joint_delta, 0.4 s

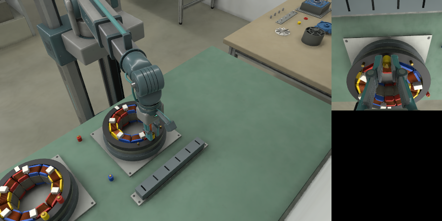R joints 16 93 84 84 0 -93 -16, 653 -175 108, 0 0 -100, 0 -100 0, 15. Torso joints 658. Base. Camera 1066 -492 767, -51 47 -73, 69 73 -1

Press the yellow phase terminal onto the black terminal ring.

R500494500500500506500485 B500500500
